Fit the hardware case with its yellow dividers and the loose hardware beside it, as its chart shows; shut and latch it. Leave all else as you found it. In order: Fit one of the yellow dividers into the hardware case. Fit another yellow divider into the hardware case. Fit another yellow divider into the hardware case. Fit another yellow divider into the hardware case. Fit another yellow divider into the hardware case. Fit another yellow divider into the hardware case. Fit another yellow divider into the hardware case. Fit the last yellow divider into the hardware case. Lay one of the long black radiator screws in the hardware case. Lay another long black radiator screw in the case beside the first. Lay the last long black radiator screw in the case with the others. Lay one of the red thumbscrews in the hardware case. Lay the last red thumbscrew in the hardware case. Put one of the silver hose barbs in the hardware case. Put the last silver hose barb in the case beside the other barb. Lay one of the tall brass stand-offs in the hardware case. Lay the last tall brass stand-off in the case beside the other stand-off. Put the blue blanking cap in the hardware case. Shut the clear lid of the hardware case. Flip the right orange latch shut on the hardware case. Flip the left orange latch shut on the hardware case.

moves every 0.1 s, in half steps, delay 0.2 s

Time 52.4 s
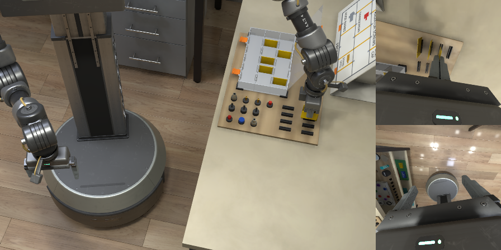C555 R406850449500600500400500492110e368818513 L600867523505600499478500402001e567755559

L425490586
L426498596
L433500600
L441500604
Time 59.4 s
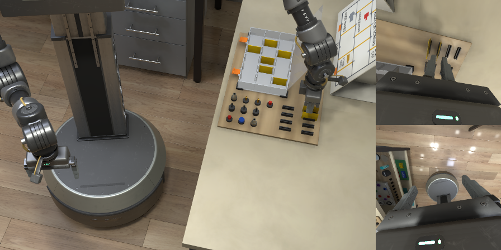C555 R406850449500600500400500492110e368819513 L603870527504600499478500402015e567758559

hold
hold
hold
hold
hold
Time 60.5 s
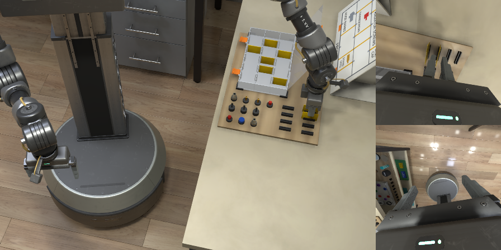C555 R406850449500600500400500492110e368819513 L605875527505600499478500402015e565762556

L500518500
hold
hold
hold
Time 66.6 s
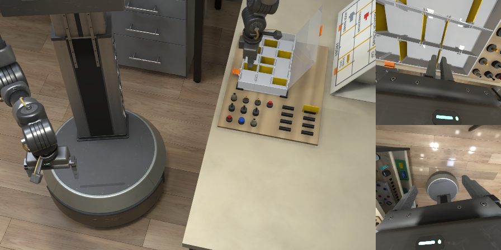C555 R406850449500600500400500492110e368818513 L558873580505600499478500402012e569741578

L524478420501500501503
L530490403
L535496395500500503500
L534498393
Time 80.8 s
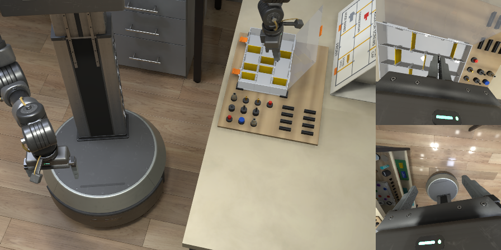C555 R406850449500600500400500492110e368818513 L583863581525597494478500402005e568733581

L520538522
L507546507
L500550500
L499546499
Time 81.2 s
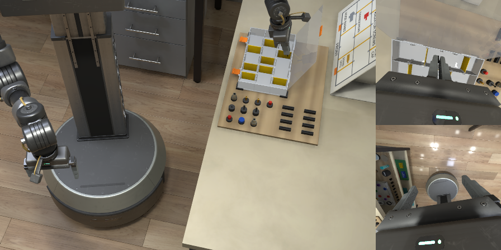C555 R406850449500600500400500492110e368818513 L590869588529596493478500402005e569742579

L499536501
L500524503
L499512501
hold
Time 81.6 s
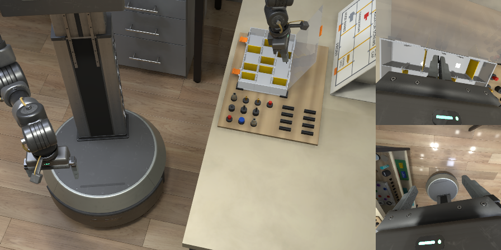C555 R406850449500600500400500492110e368818513 L590877588529596493478500402005e568749577

hold
hold
hold
L500500500500500500510
L500500500500500500506
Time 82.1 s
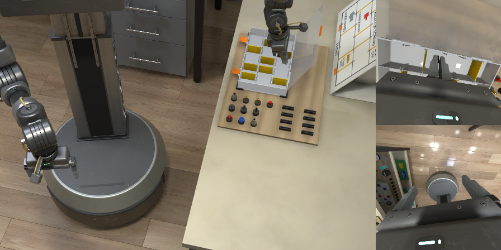C555 R406850449500600500400500492110e368818513 L590878588529596493478500402005e568751576

hold
hold
L500492500
L500478500
L497462497
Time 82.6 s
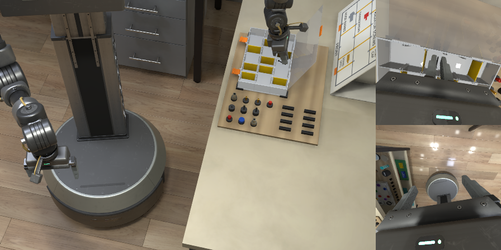C555 R406850449500600500400500492110e368818513 L590878588529596493478500402011e568750577

L493452490
L477456472500500503500
L460466447503500508500
L441480423503500514503
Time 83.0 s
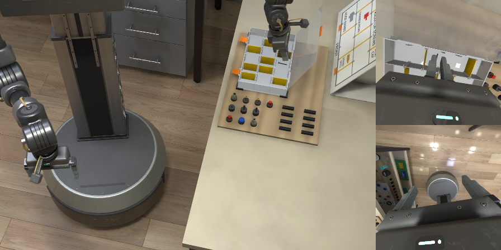C555 R406850449500600500400500492110e368818513 L589871586529596493478500402011e569741579

L432492412504500515500
L428498408504500515505
L427500406504500515500
L428500408502500516500
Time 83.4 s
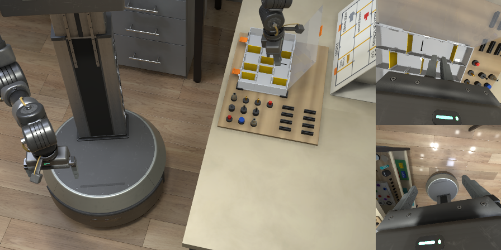C555 R406850449500600500400500492110e368818513 L579867574522597495478500402013e569736579

L428500408502500516500
L429500409503500517504
L431502410504500518500
L435508417504500515500
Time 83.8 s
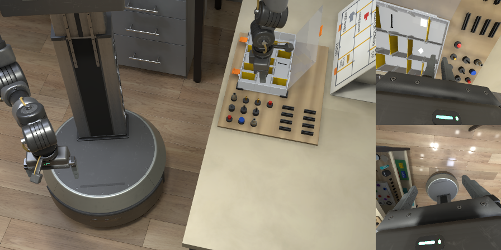C555 R406850449500600500400500492110e368818513 L563867553510599497478500402020e569740575

L447516431503500511500
L463522452
L478528471
L488524486
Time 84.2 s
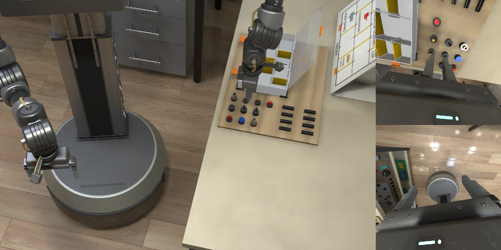C555 R406850449500600500400500492110e368818513 L551869538501600500478500402020e569749568

hold
hold
hold
L499500501
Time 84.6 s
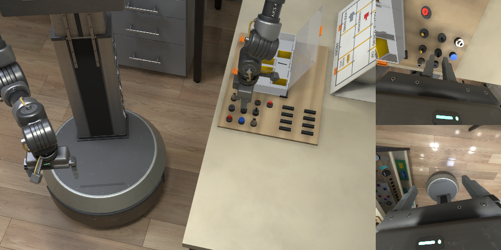C555 R406850449500600500400500492110e368818513 L549873535500600500478500402020e568752566

hold
L501506501
L501514501
L501522501
L500526500
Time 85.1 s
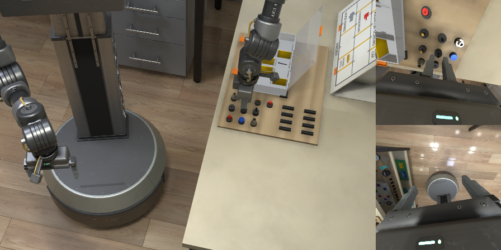C555 R406850449500600500400500492110e368818513 L549874535500600500478500402020e568753566

L500522500
L500516500
hold
hold
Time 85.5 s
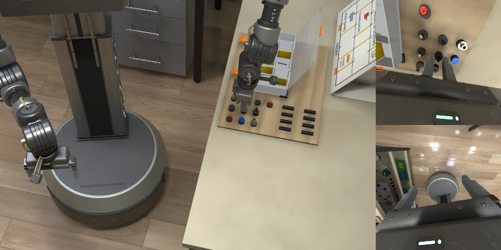C555 R406850449500600500400500492110e368818513 L549879535500600500478500402020e567756564

hold
L500500500500500500480
hold
hold
hold
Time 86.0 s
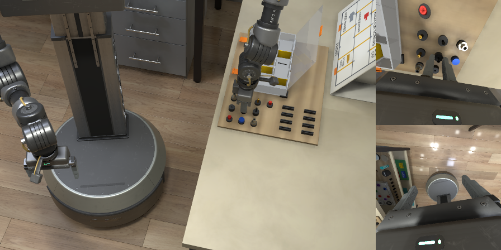C555 R406850449500600500400500492110e368818513 L549879535500600500478500402016e567757564

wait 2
L500484500
L500466500
L504444507
L513430518
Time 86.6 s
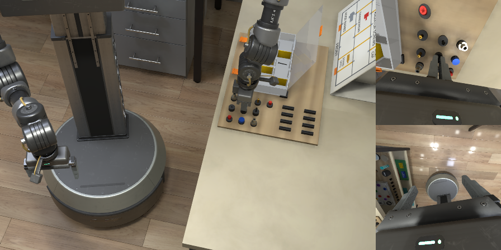C555 R406850449500600500400500492110e368818513 L549877535500600500478500402005e568755565

L532434536499500496500
L549450556498500490500
L563474576498500484500
L573488585497500483500
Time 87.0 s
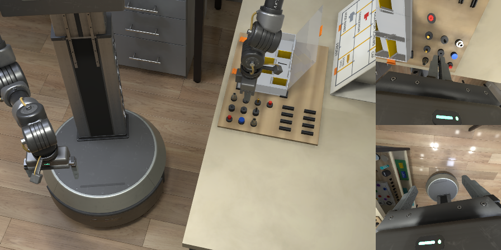C555 R406850449500600500400500492110e368818513 L554865540502600499478500402005e569742573

L578498589496500482500e498460537
L580498589496500482500
L578500587496500482500
L575500587496500482500
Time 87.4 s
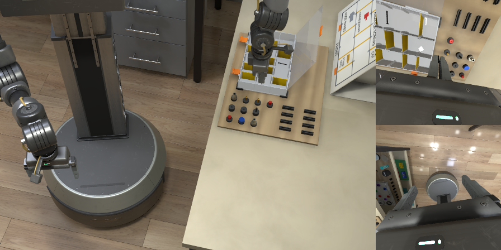C555 R406850449500600500400500492110e368818513 L568863556514599497478500402005e568734580

L565500577496500482500
L553504560496500485500
L542514549498500490500
L533524541
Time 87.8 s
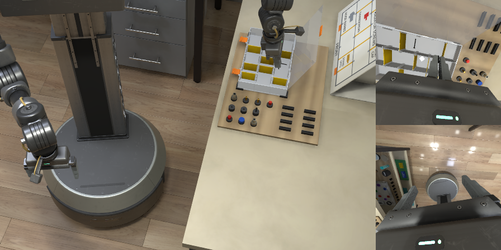C555 R406850449500600500400500492110e368818513 L581863571524597495478500402005e568732581

L520536525
L507546510
L500550500
L499548499
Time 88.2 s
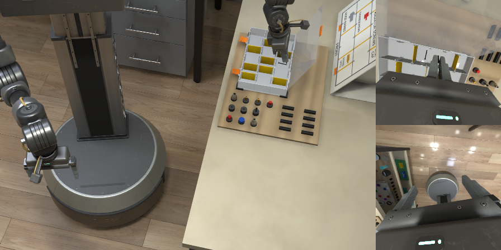C555 R406850449500600500400500492110e368818513 L588869579528596494478500402005e569740579

L499538501
L499526501
L500512500499500499500
hold
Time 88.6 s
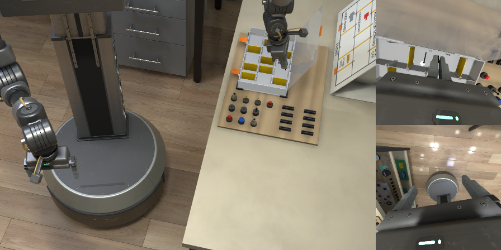C555 R406850449500600500400500492110e368818513 L588878579528596494478500402005e568748576

hold
hold
L500498500500500500510
L500498500500500500506
hold
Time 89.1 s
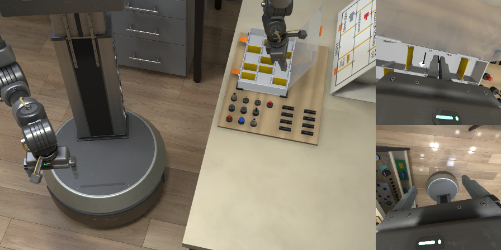C555 R406850449500600500400500492110e368818513 L588879579529596493478500402005e568749576

hold
hold
hold
L500498500
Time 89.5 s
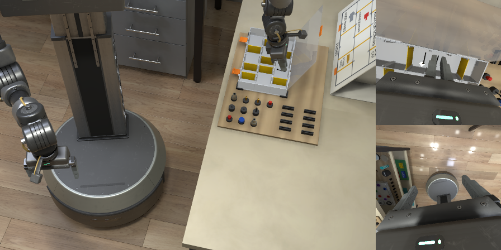C555 R406850449500600500400500492110e368818513 L588878579529596493478500402011e568749576

L500484500
L499468499
L494456492
L487454482501500501503
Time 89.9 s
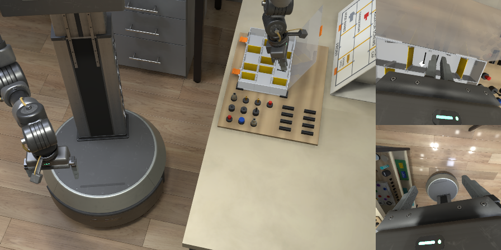C555 R406850449500600500400500492110e368818513 L588875579529595493478500402011e568746577

L471462452502500507500
L454474427503500514500
L442488405503500520500
L438494398505500521504
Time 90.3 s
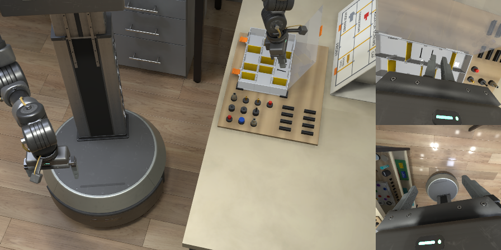C555 R406850449500600500400500492110e368818513 L583868571525597494478500402014e569737579

L436500396506500520500
L435500398506500520500
L439502405505500521500
L444504412505500521503
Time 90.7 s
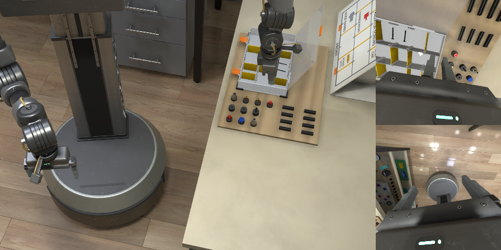C555 R406850449500600500400500492110e368818513 L570867551511599498478500402018e569740576

L455512426504500515500
L465518444503500508500
L477524464
L487526479
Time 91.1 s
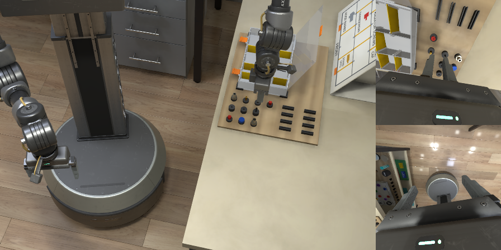C555 R406850449500600500400500492110e368818513 L561869535500600500478500402021e569748569

L493518490
L499508499
hold
hold
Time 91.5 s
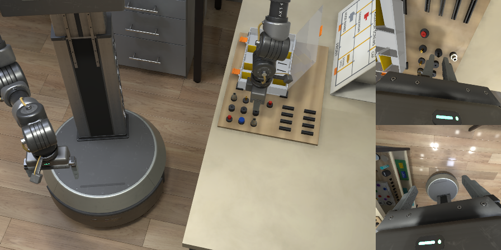C555 R406850449500600500400500492110e368818513 L559873532500600500478500402021e568752566

hold
L500506500
L500514500
L500522500
L503526500
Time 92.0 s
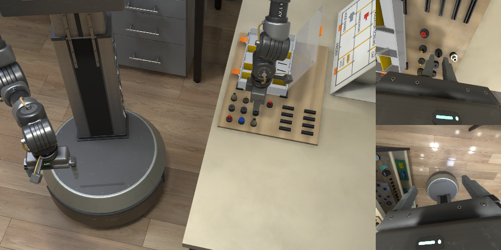C555 R406850449500600500400500492110e368818513 L559874533500600500478500402021e568752565

L500522500
L500516500
hold
hold
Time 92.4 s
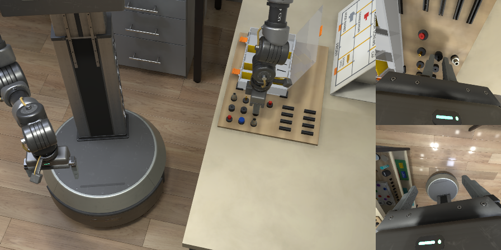C555 R406850449500600500400500492110e368818513 L560879533500600500478500402021e567756564

hold
L500500500500500500479
hold
hold
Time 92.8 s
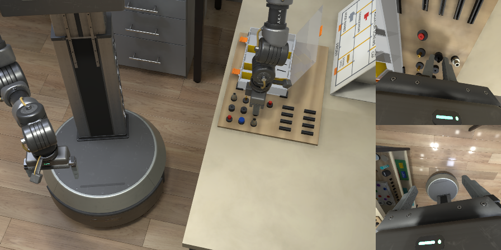C555 R406850449500600500400500492110e368818513 L560879533500600500478500402017e567756564

hold
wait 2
L500486500
L500470500
L503446506
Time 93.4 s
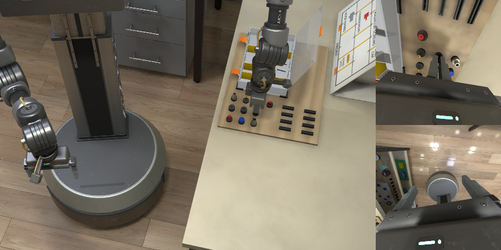C555 R406850449500600500400500492110e368818513 L560879533500600500478500402005e567755564

L507432513
L516436527499500499500
L525454541497500494500
L540472559497500486500
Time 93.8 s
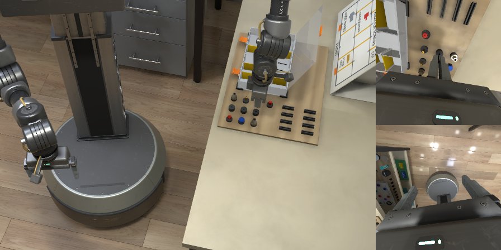C555 R406850449500600500400500492110e368818513 L561868534501600500478500402005e569746570

L552484573497500480500
Re500500500 L559492585495500479500e498462540
L562496591495500479500
L562498588494500477500
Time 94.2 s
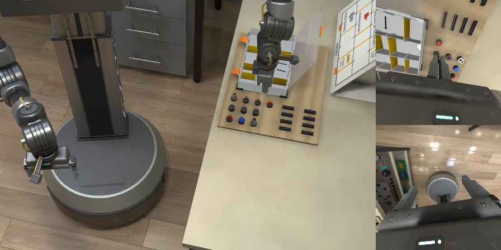C555 R406850449500600500400500492110e368818513 L568863544509600498478500402005e569739575

L556500583494500477500
L546504564496500482500
L536508549497500486500
L525516538
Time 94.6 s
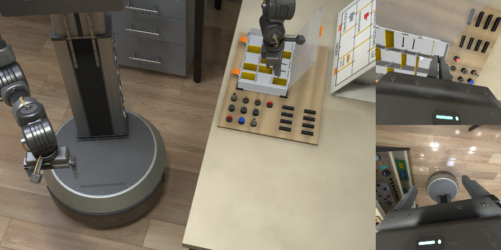C555 R406850449500600500400500492110e368818513 L581863564525597494478500402005e568733581

L519526532
L510538518
L504546507
L500548500
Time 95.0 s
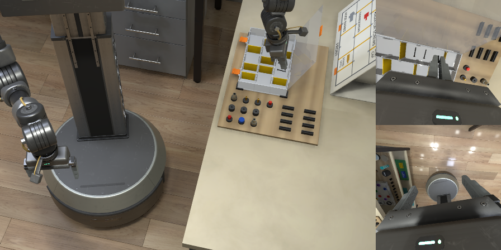C555 R406850449500600500400500492110e368818513 L586866570529595494478500402005e568736580

L499546499
L497534500
L499522501
hold
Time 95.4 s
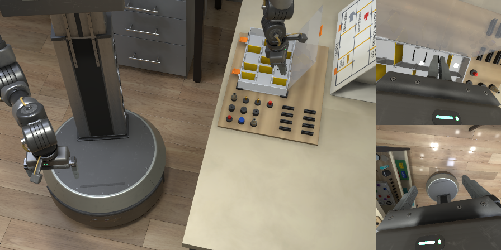C555 R406850449500600500400500492110e368818513 L586876571529596493478500402005e568747575

L500504500
hold
hold
hold
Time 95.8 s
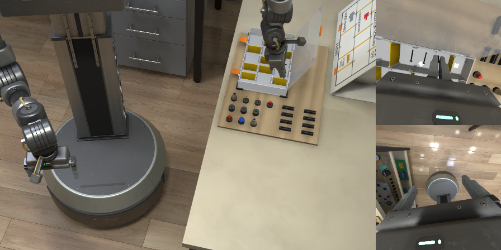C555 R406850449500600500400500492110e368818513 L586879571529595494478500402005e568748575

L500498500500500500510
L500498500500500500506
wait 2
L499492501
L499478501
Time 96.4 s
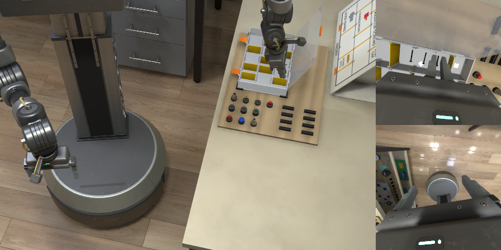C555 R406850449500600500400500492110e368818513 L586878571529595494478500402011e568748575

L497464497
L494454489
L491456477500500503503
L485468469502500507500
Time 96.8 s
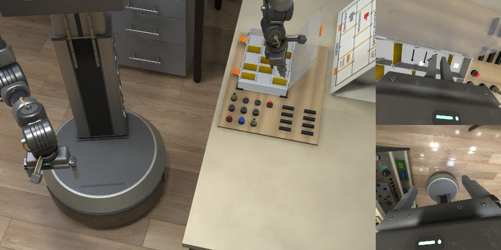C555 R406850449500600500400500492110e368818513 L586874571529595494478500402011e569742577

L477482452504500515509
L465492427505500524500
L461496414506500528514
L461498417507500530500
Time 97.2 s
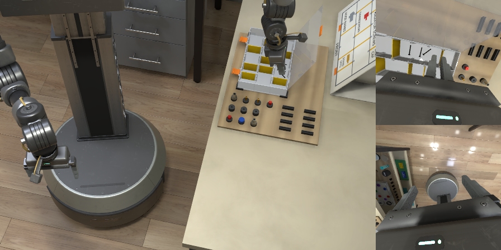C555 R406850449500600500400500492110e368818513 L582868563522597495478500402011e569738578

L465498427506500525500
L471498441503500517500
L478506456502500510500
L485516469503500506500
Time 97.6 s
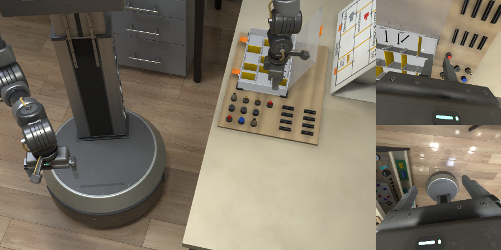C555 R406850449500600500400500492110e368818513 L575867547504600499478500402025e569741574

L491526480501500504500
L496532490
L499528499
hold
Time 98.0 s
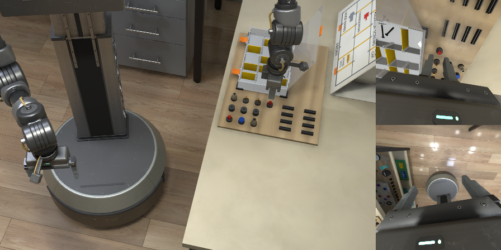C555 R406850449500600500400500492110e368818513 L572871542500600500478500402025e569747570

hold
hold
L500500500
hold
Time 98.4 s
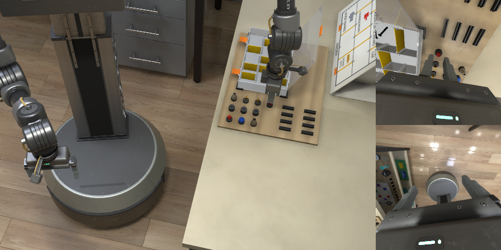C555 R406850449500600500400500492110e368818513 L572874542500600500478500402025e569748569

L499508499
L497516500
L497528500
L499534499
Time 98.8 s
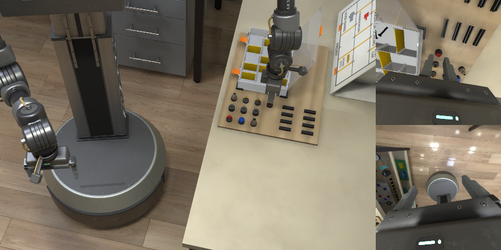C555 R406850449500600500400500492110e368818513 L572875541500600500478500402025e568749569

L499528499
L500518500
L500508503
hold
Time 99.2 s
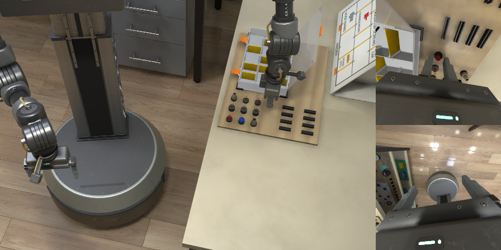C555 R406850449500600500400500492110e368818513 L572880541500600500478500402025e568753567

L500500500
L499500499500500500475
hold
hold
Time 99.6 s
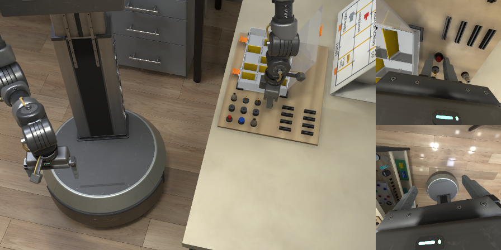C555 R406850449500600500400500492110e368818513 L572881542500600500478500402025e568754566

hold
hold
hold
L500486500
L500468500
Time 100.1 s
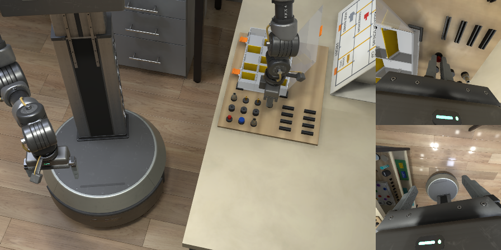C555 R406850449500600500400500492110e368818513 L572881541500600500478500402011e568754566

L501440504
L499422510
L497430523500500497500
L496454533
